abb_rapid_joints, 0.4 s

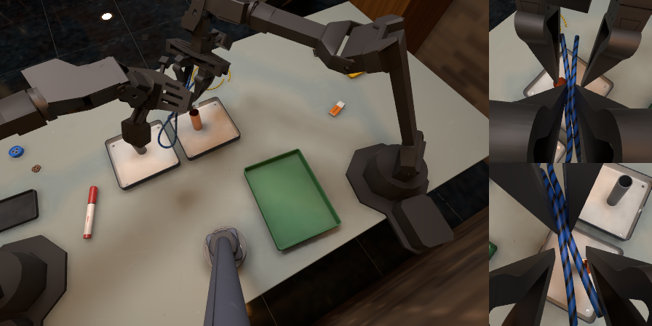R joints 47 34 54 29 88 96, 347 -13 972, -31 37 -88, 75 66 1, 28. L joints 66 12 86 160 -49 33, 323 8 1003, 46 -40 -80, -66 -75 -1, 7. Camera -99 -18 1448, 43 -13 -89, -28 -96 0
T_ROB_R: MoveAbsJ [47.4,34.5,53.8,28.8,88.1,96.1], vmax, fine, tool0;
T_ROB_R: g_MoveTo 28.2;
T_ROB_L: MoveAbsJ [66.0,12.0,86.5,159.9,-48.8,33.3], vmax, fine, tool0;
T_ROB_L: g_MoveTo 6.6;

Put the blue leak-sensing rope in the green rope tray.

T_ROB_R: MoveAbsJ [47.4,34.4,53.8,28.8,88.1,95.8], vmax, fine, tool0;
T_ROB_R: g_MoveTo 0.2;
T_ROB_L: g_MoveTo 2.1;
